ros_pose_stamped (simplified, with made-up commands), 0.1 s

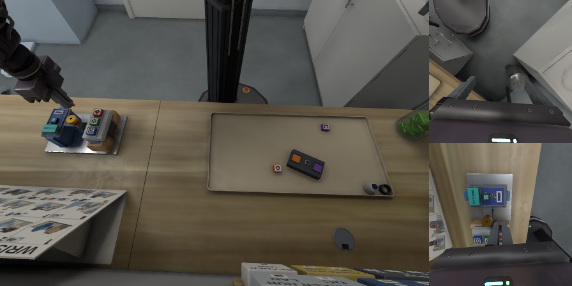R -26 -685 885, 0 1 -100, -82 57 0, 5. L 410 422 975, 0 0 -100, 0 100 0, 110. Base. Camera 512 -552 1353, -33 26 -91, 61 79 0
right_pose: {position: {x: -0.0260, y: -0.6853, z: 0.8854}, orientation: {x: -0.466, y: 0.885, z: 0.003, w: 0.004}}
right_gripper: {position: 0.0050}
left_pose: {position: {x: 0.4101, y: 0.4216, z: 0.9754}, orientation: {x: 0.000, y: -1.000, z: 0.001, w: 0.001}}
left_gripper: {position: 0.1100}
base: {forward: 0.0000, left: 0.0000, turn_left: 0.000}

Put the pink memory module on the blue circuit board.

right_pose: {position: {x: -0.0516, y: -0.7209, z: 0.8745}, orientation: {x: -0.431, y: 0.902, z: -0.001, w: 0.002}}
right_gripper: {position: 0.0000}
left_pose: {position: {x: 0.4102, y: 0.4211, z: 0.9755}, orientation: {x: 0.000, y: -1.000, z: 0.000, w: 0.001}}
